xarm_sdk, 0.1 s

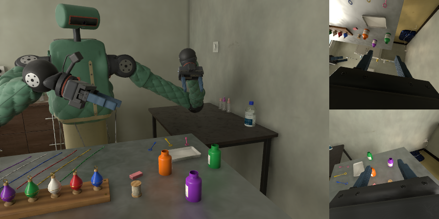R 848 42 1067, 37 84 -39, 93 -33 15, 74. L 586 436 1040, 73 -25 -63, 31 95 -3, 62. Camera 1484 -68 1208, -90 36 -25, 38 92 -2
right.set_servo_cartesian([848.1, 41.6, 1067.2, 158.8, -65.2, 89.6])
right.set_gripper_position(571)
left.set_servo_cartesian([585.8, 435.9, 1040.5, -177.7, 50.7, 163.9])
left.set_gripper_position(477)

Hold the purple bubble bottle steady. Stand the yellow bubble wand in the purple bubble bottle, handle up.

right.set_servo_cartesian([889.1, 68.2, 1044.8, 162.2, -63.1, 92.5])
right.set_gripper_position(529)
left.set_servo_cartesian([580.1, 407.8, 1007.6, -178.0, 43.7, 165.7])
left.set_gripper_position(246)
